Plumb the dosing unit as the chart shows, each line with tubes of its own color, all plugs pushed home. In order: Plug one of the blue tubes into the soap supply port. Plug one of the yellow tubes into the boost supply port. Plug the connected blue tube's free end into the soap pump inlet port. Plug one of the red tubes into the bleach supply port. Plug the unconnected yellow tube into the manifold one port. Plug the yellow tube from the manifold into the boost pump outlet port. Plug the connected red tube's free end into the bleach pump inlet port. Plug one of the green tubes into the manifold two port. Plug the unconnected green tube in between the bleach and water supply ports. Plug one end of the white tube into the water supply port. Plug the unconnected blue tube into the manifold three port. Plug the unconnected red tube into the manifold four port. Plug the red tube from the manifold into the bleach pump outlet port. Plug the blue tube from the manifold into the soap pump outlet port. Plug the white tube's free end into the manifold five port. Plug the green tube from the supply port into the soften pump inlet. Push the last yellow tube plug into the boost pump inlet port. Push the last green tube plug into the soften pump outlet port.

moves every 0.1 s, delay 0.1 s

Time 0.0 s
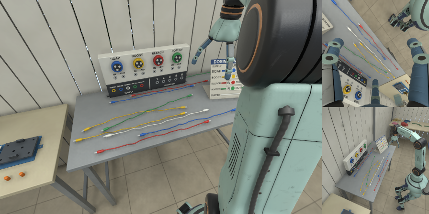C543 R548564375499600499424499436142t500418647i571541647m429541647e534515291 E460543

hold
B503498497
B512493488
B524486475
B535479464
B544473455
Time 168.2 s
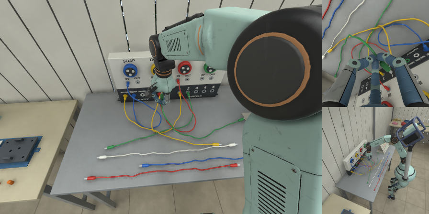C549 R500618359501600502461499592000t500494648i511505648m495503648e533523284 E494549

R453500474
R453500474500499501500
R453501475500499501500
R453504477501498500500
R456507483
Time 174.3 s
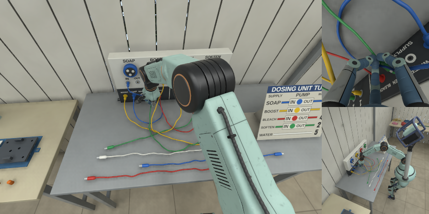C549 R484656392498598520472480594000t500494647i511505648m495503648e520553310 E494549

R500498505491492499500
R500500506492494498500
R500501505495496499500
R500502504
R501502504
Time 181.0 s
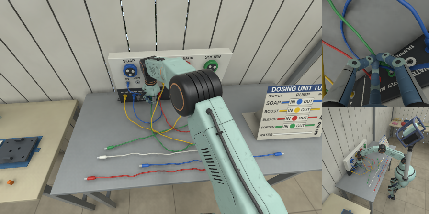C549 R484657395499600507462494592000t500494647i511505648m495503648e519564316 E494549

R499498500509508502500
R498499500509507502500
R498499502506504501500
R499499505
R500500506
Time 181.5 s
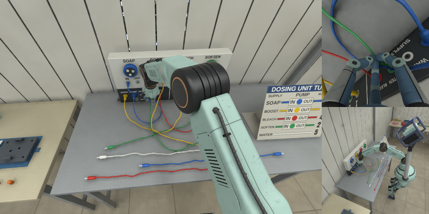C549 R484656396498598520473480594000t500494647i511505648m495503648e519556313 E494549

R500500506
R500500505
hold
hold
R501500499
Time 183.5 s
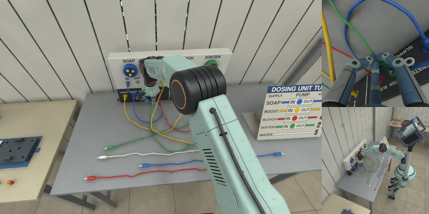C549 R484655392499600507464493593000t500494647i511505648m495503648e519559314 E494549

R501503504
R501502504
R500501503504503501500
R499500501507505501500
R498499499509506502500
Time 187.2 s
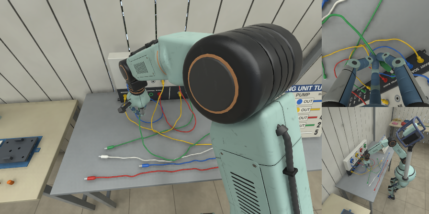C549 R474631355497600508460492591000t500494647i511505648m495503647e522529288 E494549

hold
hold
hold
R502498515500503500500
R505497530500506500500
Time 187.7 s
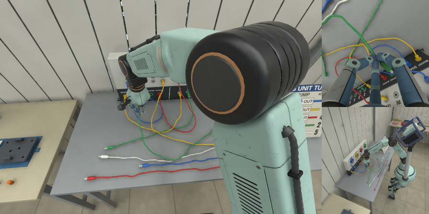C549 R474629355497600507460492591000t500494647i511505648m495503647e523529288 E494549

R507497541500509500500
R507496547501512500500
R508497549501514499500
R508501548502515499500
R508513541502514500500
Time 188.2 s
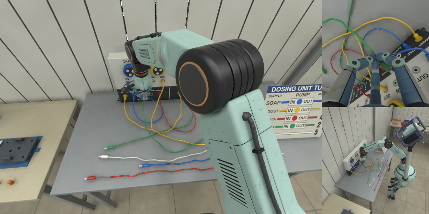C549 R478628377499600508478492597000t500494647i511505648m495503647e520540300 E494549

R509525534502514500500
R506537521502513499500
R503544510502510499500
R501545503501506500500
R501542501
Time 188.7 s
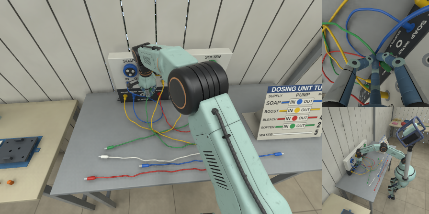C549 R481643392503599510502490600000t500494647i511505648m495503647e517556312 E494549

R501534500
R501525499500498500500
R502513497500492500500
R504505495499485500500
R505499495498482500500
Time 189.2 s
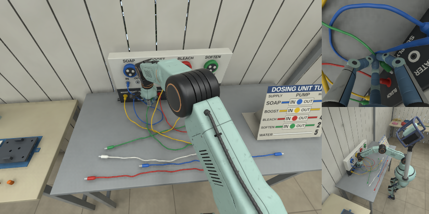C549 R482659392503600509499491600000t500494647i511505648m495503647e517562315 E494549

R505497497498481500500
R505496499498481500500
R505496500498483500500
R504498500499489499500
hold
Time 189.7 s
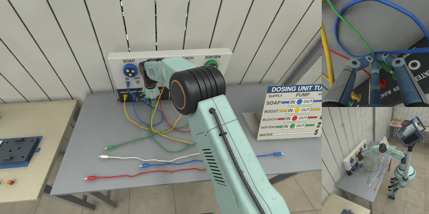C549 R484657391499600506465494594000t500494647i511505648m495503647e519560315 E494549

hold
hold
R498498502500500501500
R497497505
R498498506
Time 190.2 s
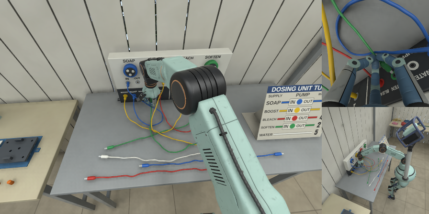C549 R485657391499600506462494592000t500494647i511505648m495503647e519560315 E494549

R499500506501500500500
R500500505
R501501504
R501502504
R501503504500501500500
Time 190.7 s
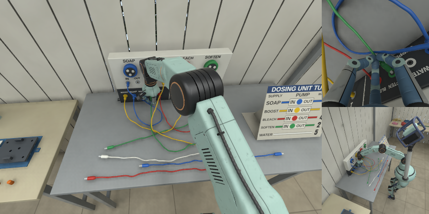C549 R484657394499600507462493592000t500494647i511505648m495503647e519562316 E494549

R500501502504503501500
R499498501508506502500
R498496499509507502500
R498497500508507502500
R498498503505504501500
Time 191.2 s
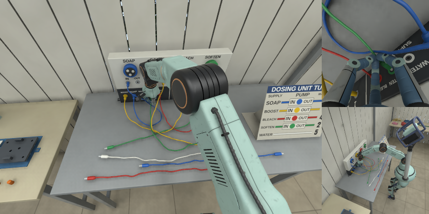C549 R484656395498598517470483594000t500494647i511505648m495503647e519558314 E494549

R499499504
R500500506
R500500506
R500500505
hold
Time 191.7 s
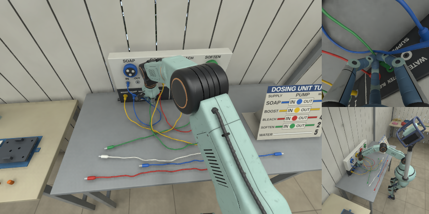C549 R483656397498598520473480594000t500494647i511504648m495502647e519557313 E494549

hold
R500499505t500522487i472486480m525486480
R499499508t500525484i468484475m529484475
R499500509t500526483i468484474m529484474
R500500511
R500499512
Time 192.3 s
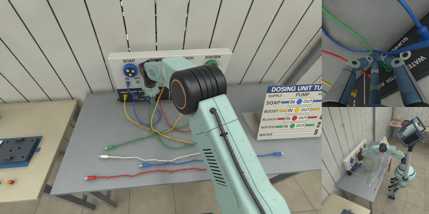C549 R483656398498598520473481594000t500493648i509503648m495501647e519559315 E494549

R499499513
R499500512
R500499510
R500499509m529487476
R500500508502501501500
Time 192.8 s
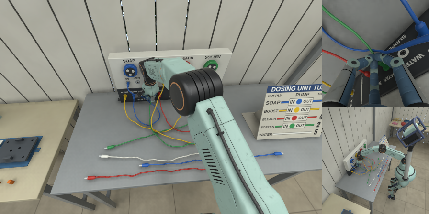C549 R483656401498598519473481594000t500491648i509500647m495499646e518562316 E494549

R500500504
R500500500
R500500497
R501500494t500528482
R501500496
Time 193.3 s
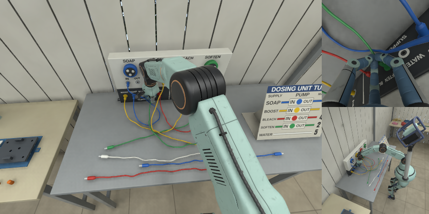C549 R483656399497598520474480594000t500492648i509501647m495500646e519559315 E494549

hold
hold
Rt500523484i472487477m527486477
Rt500509492i485494489m513494489
Rt500491498i503504497m494505497
Rt500485500i510508500m486509500
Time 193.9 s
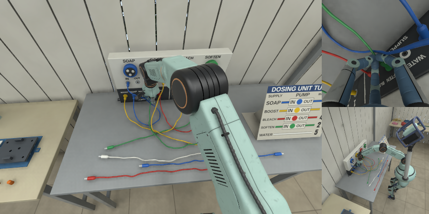C549 R483656398497598521474479594000t500493646i510503647m494502646e519558314 E494549

Rt500482501i511509500m484510501
Rt500484502m488507502
Rt500489501i504503501m496503501
Ri500501500
Rt500501500i499500500
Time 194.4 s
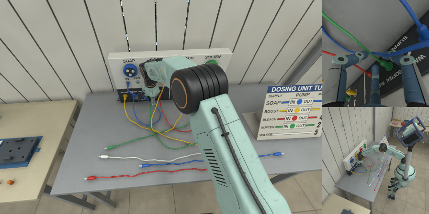C549 R483656398497598521474479594035t500472647i521512647m479512647e519558314 E494549

Rt500505500
hold
Rt500504500
hold
R500496498
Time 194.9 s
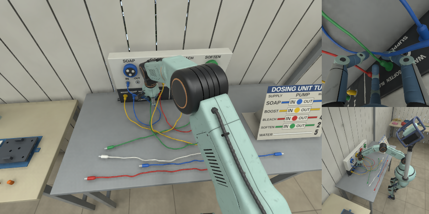C549 R483656398497598521474479594031t500476647i520512647m480512647e519558314 E494549

R500488493t500502499
R499478486500497500500
R497468481499493500500t500500499
R495462477498489499500t500499500
R492459476498485499500
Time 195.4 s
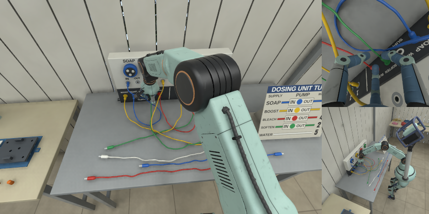C549 R483645391496598520467480592030t500478646i520512647m480512647e520550309 E494549

R489461476497483499500
R487465475497482499500
R486471474497482499500
R484478473498482499500
R483483472498482499500
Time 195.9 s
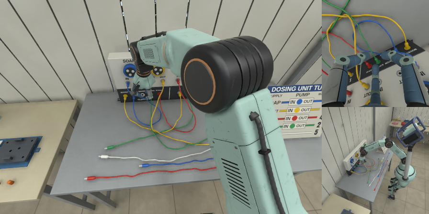C549 R476626377492599515439483577030t500477646i520512647m480512647e522537298 E494549

R483488471497482498500
R483492471497482498500
R483495472498482499500
R483497471498482498500
R483498472498482498500
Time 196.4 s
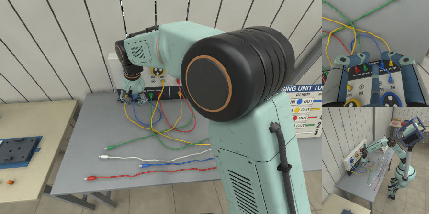C549 R467621361491599509416487553030t500477646i520512647m480512647e521531290 E494549

R483499472498482498500
R483500471499482498500
R483502471499482498500
R482503471499482498500
R482506471498482498500
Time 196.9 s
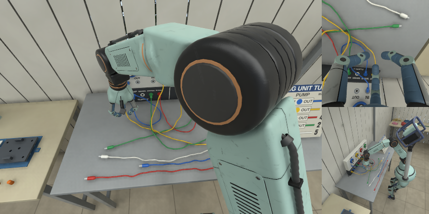C549 R459621347492600504403492525030t500477646i520512647m480512647e519528284 E494549

R482509471499482498500
R483513471499482498500
R483517472499482498500
R484523474500482498500
R485530476500482498500
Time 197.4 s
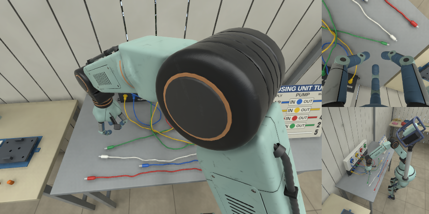C549 R449628330496600500401496487030t500477646i520512647m480512647e514528280 E494549

R486536477500483498500
R486541479500483498500
R488542481500485498500
R490537485500490499500
R494531489500494500500
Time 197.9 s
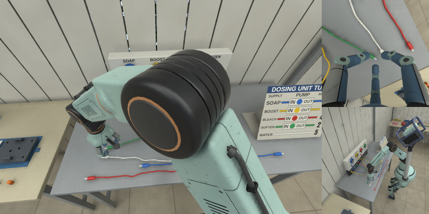C549 R442647319500600500409500459030t500477646i520512647m480512647e503534281 E494549

R497525493
R498516497
R499508499
hold
hold
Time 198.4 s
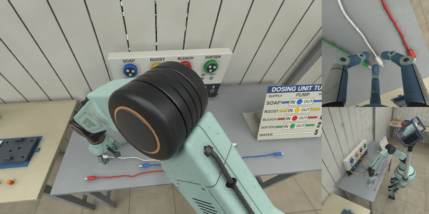C549 R440659315500600500411500454030t500477646i520512647m480512647e498539282 E494549

hold
R500507504500499500500
R500514508
R500517508500499500500
R500517505
R501515502500499500500
